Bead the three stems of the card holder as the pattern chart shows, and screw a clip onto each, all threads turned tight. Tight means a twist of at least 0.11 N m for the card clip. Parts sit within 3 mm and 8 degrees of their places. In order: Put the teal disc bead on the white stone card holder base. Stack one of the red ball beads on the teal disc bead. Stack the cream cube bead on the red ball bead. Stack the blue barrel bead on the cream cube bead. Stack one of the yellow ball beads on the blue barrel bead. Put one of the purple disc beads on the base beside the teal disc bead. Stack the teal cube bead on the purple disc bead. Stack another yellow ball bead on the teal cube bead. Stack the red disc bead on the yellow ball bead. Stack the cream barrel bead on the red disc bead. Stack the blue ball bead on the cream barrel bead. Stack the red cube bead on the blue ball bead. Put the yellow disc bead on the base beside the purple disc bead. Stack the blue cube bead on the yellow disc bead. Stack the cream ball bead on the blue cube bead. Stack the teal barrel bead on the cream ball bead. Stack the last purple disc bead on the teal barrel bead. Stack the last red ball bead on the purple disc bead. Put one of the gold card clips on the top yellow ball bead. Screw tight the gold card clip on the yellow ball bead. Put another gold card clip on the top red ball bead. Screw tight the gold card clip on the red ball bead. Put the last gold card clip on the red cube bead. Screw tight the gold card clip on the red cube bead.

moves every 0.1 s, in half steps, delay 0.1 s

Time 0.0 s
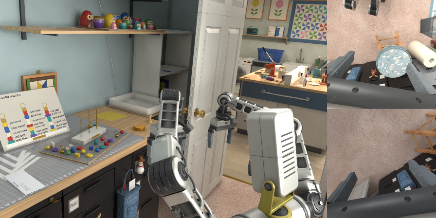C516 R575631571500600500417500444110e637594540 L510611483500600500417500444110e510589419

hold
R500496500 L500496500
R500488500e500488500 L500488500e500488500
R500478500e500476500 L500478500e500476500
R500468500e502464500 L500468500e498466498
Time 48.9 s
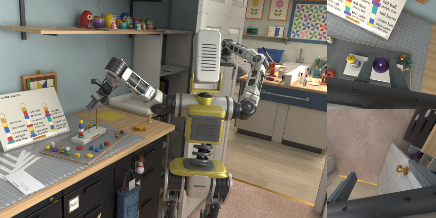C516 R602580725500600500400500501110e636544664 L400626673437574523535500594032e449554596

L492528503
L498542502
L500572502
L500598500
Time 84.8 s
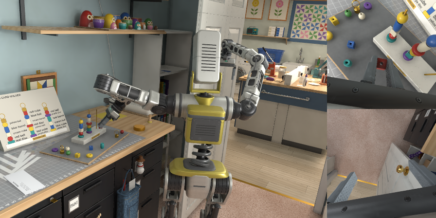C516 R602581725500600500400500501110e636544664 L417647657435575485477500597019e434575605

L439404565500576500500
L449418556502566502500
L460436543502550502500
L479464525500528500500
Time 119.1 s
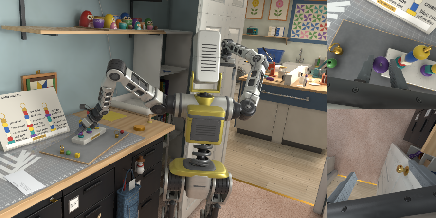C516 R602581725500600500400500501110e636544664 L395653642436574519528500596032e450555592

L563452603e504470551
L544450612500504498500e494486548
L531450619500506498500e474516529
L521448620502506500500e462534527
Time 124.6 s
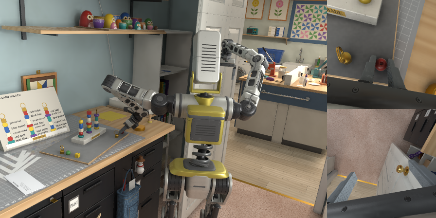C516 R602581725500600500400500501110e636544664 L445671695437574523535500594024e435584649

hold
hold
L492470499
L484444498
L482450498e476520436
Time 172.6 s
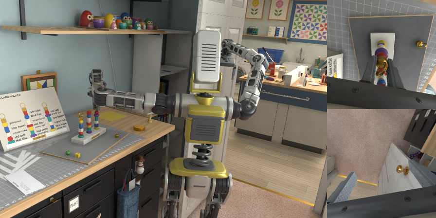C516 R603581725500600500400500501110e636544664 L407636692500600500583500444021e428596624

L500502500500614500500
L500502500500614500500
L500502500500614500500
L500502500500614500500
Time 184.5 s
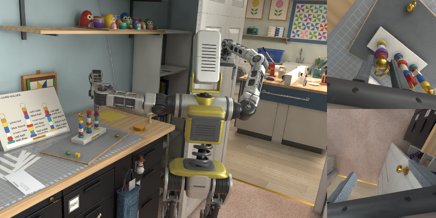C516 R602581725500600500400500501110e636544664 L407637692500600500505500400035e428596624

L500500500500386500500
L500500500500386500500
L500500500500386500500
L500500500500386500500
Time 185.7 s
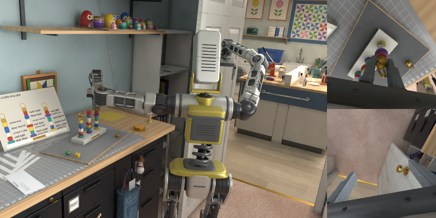C516 R602581725500600500400500501110e636544664 L407636692500600500600500504023e428596624

hold
L500500500500500500495
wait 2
L500500500500548500500
L500500500500594500500
L500500500500612500500
L500500500500612500500
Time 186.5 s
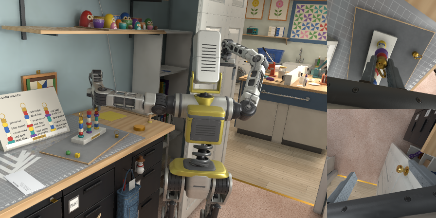C516 R602581725500600500400500501110e636544664 L407636692500600500592500462023e428596624

L500500500500614500500
L500500500500614500500
L498500500500614500500
L498500500500614500500
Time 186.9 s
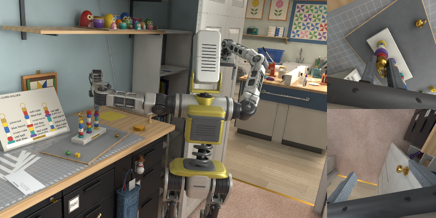C516 R602581725500600500400500501110e636544664 L407636692500600500534500406023e428596624

L498500500500614500500
L498500500500614500500
L498500500500614500500
L500500502500614500500
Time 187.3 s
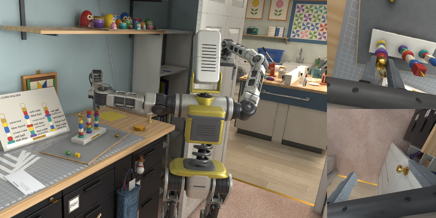C516 R603581725500600500400500501110e636544664 L407636691500600500453500412023e428596624

L500500502500614500500
L500500502500616498500
L500500502500616498500
L500500502500614500500
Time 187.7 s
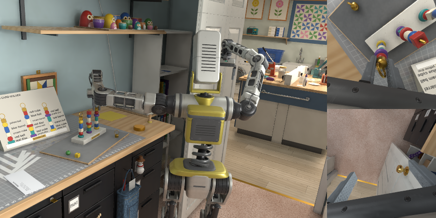C516 R602581725500600500400500501110e636544664 L407636691500600499403500476023e428596624

L500500502502614500500
L500500502502614500500
L500500502500614500500
L500500502500614500500
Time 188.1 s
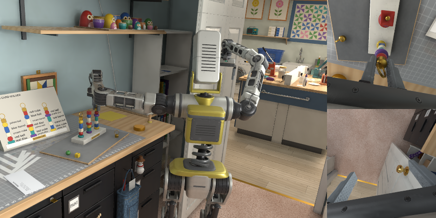C516 R602581725500600500400500501110e636544664 L407637691500600500417500556023e428596624

L500500502500614498500
L500500502500614498500
L500500500500614500500
L500500500502614500500
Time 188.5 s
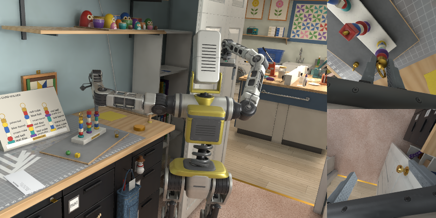C516 R602581725500600500400500501110e636544664 L407637692500600499485501599023e428596625

L500500500502614500500
L500500500500614500500
L500500500500614500500
L500500500500608500513
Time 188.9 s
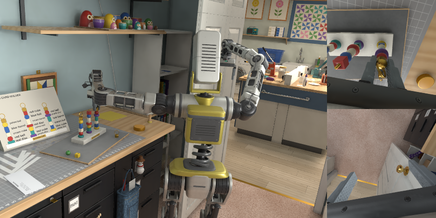C516 R602581725500600500400500501110e636544664 L407637692500600500563500577023e428596624

L500500500500568500500
L500500500500526500500
hold
L500500500500492500500
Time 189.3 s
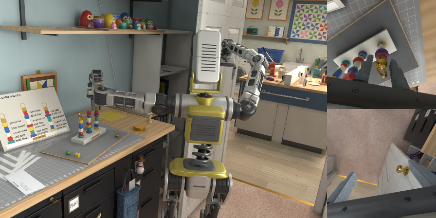C516 R602581725500600500400500501110e636544664 L407637692500600500589500545036e428596624

L500500500500456500500
L500500500500416500500
L500500500500394500500
L500500500500390500500
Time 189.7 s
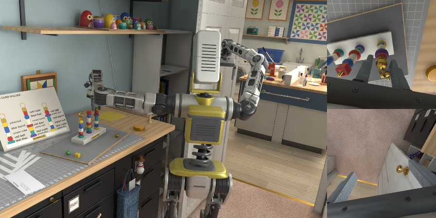C516 R602581725500600500400500501110e636544664 L407637692500600500564500577036e428596624

L500500500500390500500
L500500500500390500500
L500500500500390500500
L500500500500392500500
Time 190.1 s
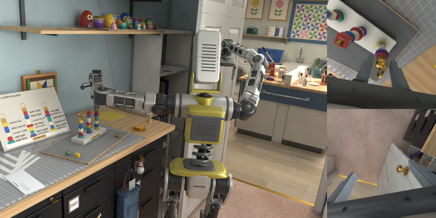C516 R602581725500600500400500501110e636544664 L407637692500600500498500600036e428596624

L500500500500392500500
L500500500500390500500
L500500500500390500500
L500500500500392500500
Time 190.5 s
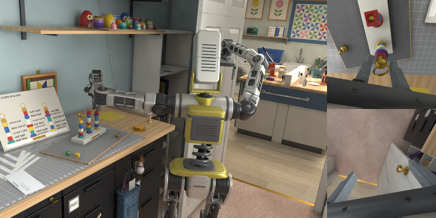C516 R602581725500600500400500501110e636544664 L407637692500600500421500561036e428596624

L500500500500392500500
L500500500500390500500
L500500500500390500500
L500500500500390500500
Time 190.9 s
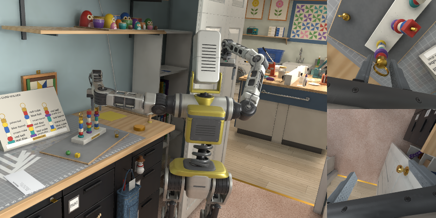C516 R602581725500600500400500501110e636544664 L407637692500600500401500486036e428596624

L500500500500390500500
L500500500500392500500
L500500500500392500500
L500500500500390500500
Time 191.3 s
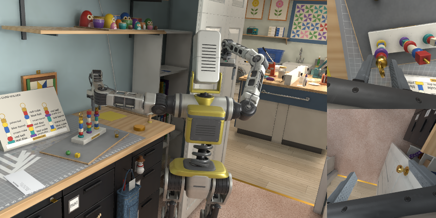C516 R602581725500600500400500501110e636544664 L407637692500600500441500419036e428596624

L500500500500390500500
L500502500500392500500
L500502500500392500500
L500500500500398500500
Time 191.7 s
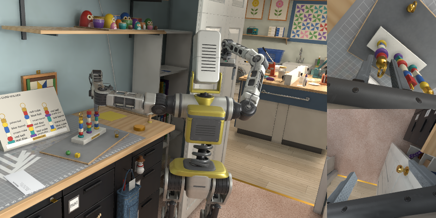C516 R602581725500600500400500501110e636544664 L407637692500600500507500400036e428596624

L500498500500434500500
hold
L500500500500496500500
L500500500500500500482
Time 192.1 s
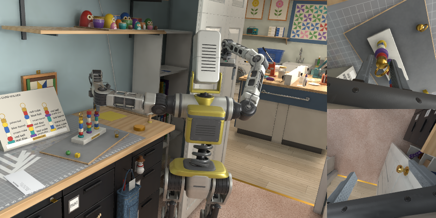C516 R602581725500600500400500501110e636544664 L407637692500600500553500415036e428596624

hold
hold
hold
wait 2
L500500500500544500500
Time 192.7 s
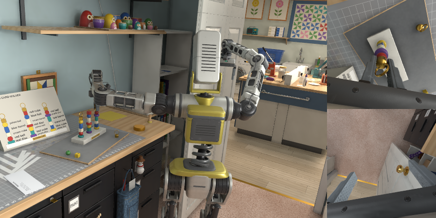C516 R602581725500600500400500501110e636544664 L407637692500600500553500415023e428596624

L500500500500590500500
L500500500500608500500
L500500500500610500500
L500500500500610498500
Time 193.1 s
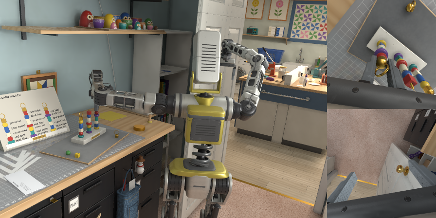C516 R602581725500600500400500501110e636544664 L407637692500600500495500400023e428596624

L500500500500610498500
L500500500500610500500
L500500500500610500500
L500500500500610500500
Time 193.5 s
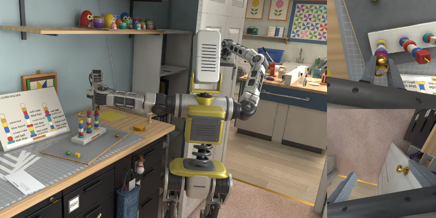C516 R602581725500600500400500501110e636544664 L407637692500600500424500434023e428596624

L500500500500610500500
L500500500500610500500
L500500500500610498500
L500500500500610498500
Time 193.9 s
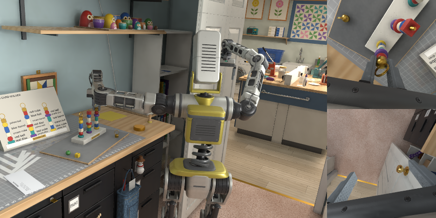C516 R602581725500600500400500501110e636544664 L407637692500600500400500509023e428596624

L500500500500610500500
L500500500500610500500
L500500500500610500500
L500500500500610500500
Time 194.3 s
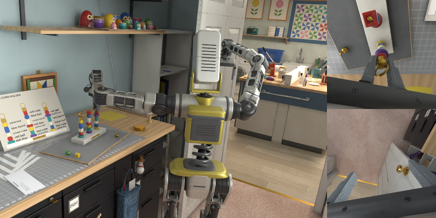C516 R602581725500600500400500501110e636544664 L407637692500600500430500571023e428596624

L500500500500610500500
L500500500500610500500
L500500500500610498500
L500500500500610498500
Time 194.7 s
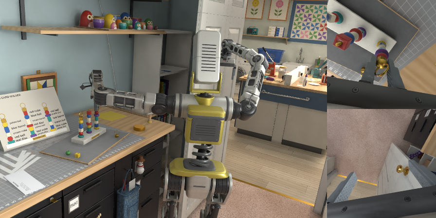C516 R602581725500600500400500501110e636544664 L407637692500600500513500599023e428595624

L500500500500610500500
L500500500500610500500
L500500500500602500513
L500500500500564500500
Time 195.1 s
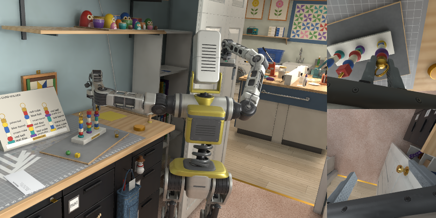C516 R602581725500600500400500501110e636544664 L407637692500600500574500567023e428596624

L500500500500524500500
hold
L500500500500492500500
L500500500500456500500
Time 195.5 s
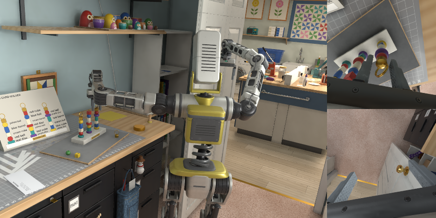C516 R602581725500600500400500501110e636544664 L407637692500600500590500543036e428596624

L500500500500416500500
L500500500500396500500
L500500500500392500500
L500500500500390500500
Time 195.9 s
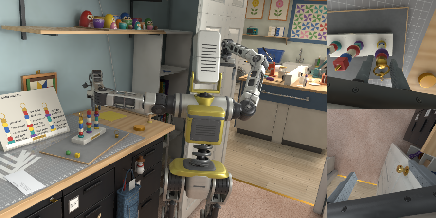C516 R602581725500600500400500501110e636544664 L407637692500600500549500587036e428596624

L500500500500390500500
L500500500500390500500
L500500500500392500500
L500500500500392500500
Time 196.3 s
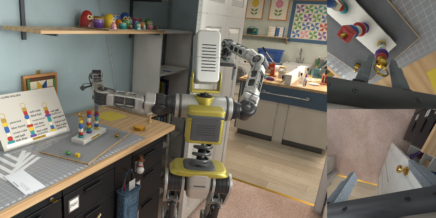C516 R602581725500600500400500501110e636544664 L407637692500600500472500596036e428596624

L500500500500392500500
L500500500500390500500
L500500500500390500500
L500502500498392500500
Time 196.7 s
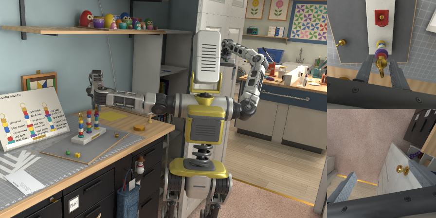C516 R602581725500600500400500501110e636544664 L407637692500600500412500547036e428595624

L500502500498392500500
L500500500500390500500
L500498500500390500500
L500500500500392500500
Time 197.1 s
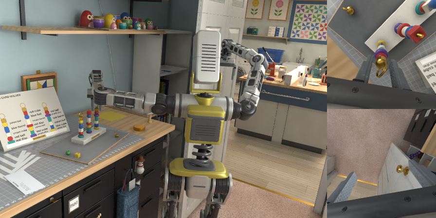C516 R602581725500600500400500501110e636544664 L407637692500600500405500469036e428596624

L500500500500392500500
L500500500500392500500
L500500500500390500500
L500500500500390500500
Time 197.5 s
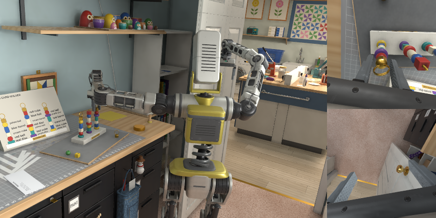C516 R602581725500600500400500501110e636544664 L407637692500600500455500411036e428595624

L500500500500392500500
L500500500500392500500
L500500500500390500500
L500500500500390500500
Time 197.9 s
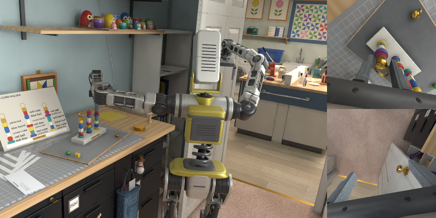C516 R602581725500600500400500501110e636544664 L407637692500600500533500405036e428595624

L500500500500392500500
L500500500500392500500
L500500500500398500500
L500500500500434500500
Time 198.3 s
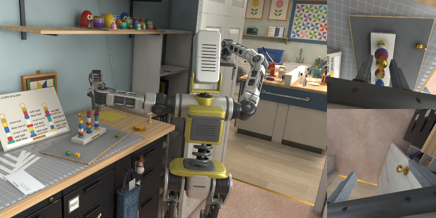C516 R602581725500600500400500501110e636544664 L407637692500600500586500449036e428595624

hold
hold
L500500500498500500482
hold
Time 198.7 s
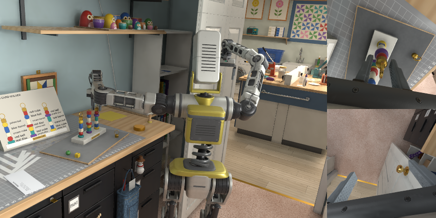C516 R602581725500600500400500501110e636544664 L407637692500600500597500475036e428595624

hold
hold
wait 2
L500500502502544500500
L500500502502588500500
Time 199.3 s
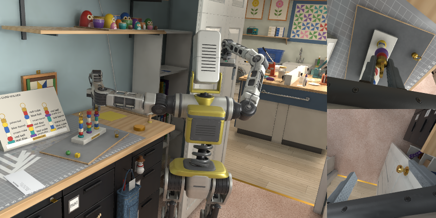C516 R602581725500600500400500501110e636544664 L407637691500600500596500473022e428596624

L500500502500606500500
L500500502500606500500
L500500502500606500500
L500500500500608500500
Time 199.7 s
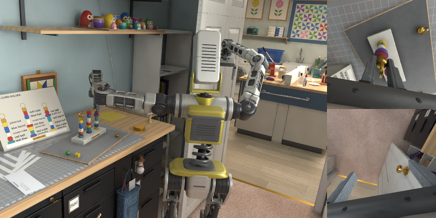C516 R602580725500600500400500501110e636544664 L407637692500600500551500414022e428596624

L500500500500608498500
L500500500500606498500
L500500500500606500500
L500500500500608500500
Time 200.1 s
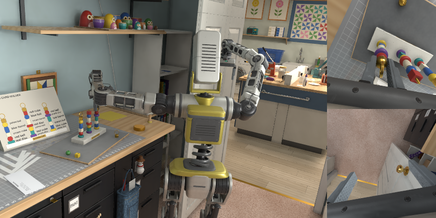C516 R602581725500600500400500501110e636544664 L407637692500600500485500401022e428596624

L500500500500608500500
L500500500500606500500
L500500500500606500500
L500500500500608498500
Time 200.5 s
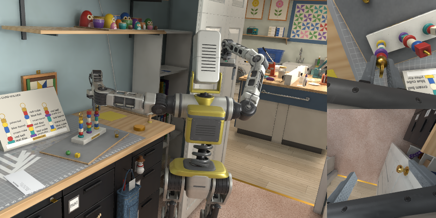C516 R602581725500600500400500501110e636544664 L407637692500600500414500449022e428596624

L500500500500608498500
L500500500500606500500
L500500500500606500500
L500500500500608500500
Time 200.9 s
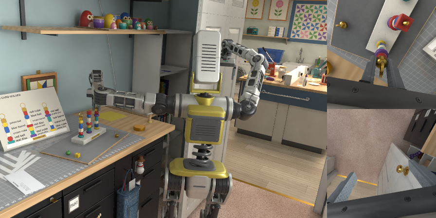C516 R602581725500600500400500501110e636544664 L407637692500600500403500524022e428596624

L500500500500608500500
L500500500500606500500
L500500500500606500500
L500500500500608498500
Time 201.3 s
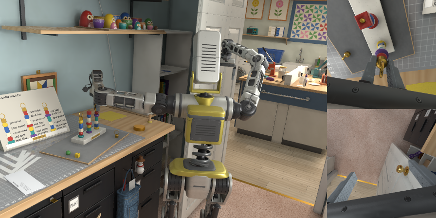C516 R602581725500600500400500501110e636544664 L407637692500600500448500586022e428596624

L500500500500608498500
L500500500500600500500
L500500500500564500500
L500500500500526500500
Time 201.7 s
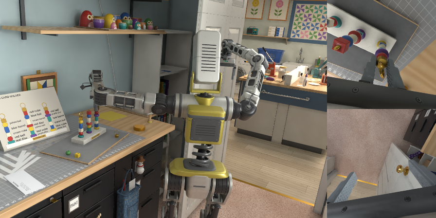C516 R602581725500600500400500501110e636544664 L407637692500600500518500598023e428596624

hold
hold
L500500500500500500515
hold
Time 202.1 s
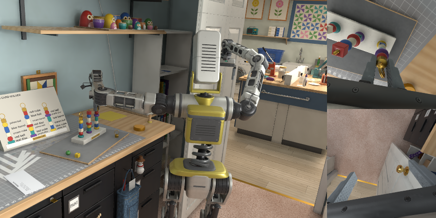C516 R602581725500600500400500501110e636544664 L407637692500600500523500597022e428596624

hold
hold
L500496500
L500470500500496500500
L504440499500488500500
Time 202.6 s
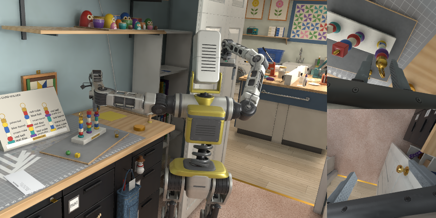C516 R602581725500600500400500501110e636544664 L407637692500600500523500597037e428596624

L528428489500470500500
L549438480500454500500
L555484477500452502500
L553536481500458500500
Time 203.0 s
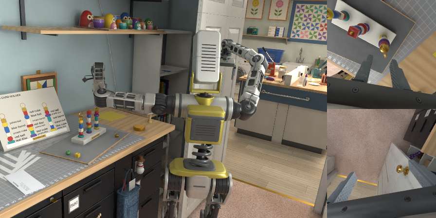C516 R602581725500600500400500501110e636544664 L412624690500600500503500600037e428596625

L549564480500460498500
L555580477500454498500
L566594472500448498500
L572600471500444498500
